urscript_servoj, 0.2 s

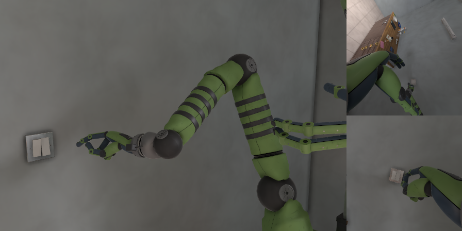R joints 24 -3 18 127 68 -75 -38, 517 -554 1261, 41 -59 -69, 0 -76 65, 0, tips 35 91 108, 29 119 143, 5 30 67. L joints -39 -17 -20 119 59 36 24, 444 54 1488, -7 -99 11, -91 11 39, 118, tips 15 27 141, 23 -110 144, 6 -110 144. Torso joints 516. Camera 978 339 1573, -64 -75 -17, -76 65 -1
servoj([0.4213, -0.0441, 0.3160, 2.2157, 1.1812, -1.3024, -0.6658]) # right
rq_move(255) # right
set_thumb([0.035, 0.091, 0.108]) # right
set_index([0.029, 0.119, 0.143]) # right
set_middle([0.005, 0.030, 0.067]) # right
servoj([-0.6754, -0.2899, -0.3460, 2.0850, 1.0286, 0.6198, 0.4251]) # left
rq_move(0) # left
set_thumb([0.015, 0.027, 0.141]) # left
set_index([0.023, -0.110, 0.144]) # left
set_middle([0.006, -0.110, 0.144]) # left
set_torso([0.516])

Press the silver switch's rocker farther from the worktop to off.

servoj([0.4100, -0.0604, 0.3257, 2.2373, 1.2024, -1.3172, -0.6693]) # right
set_thumb([0.035, 0.092, 0.109]) # right
servoj([-0.6755, -0.2899, -0.3457, 2.0853, 1.0289, 0.6189, 0.4251]) # left
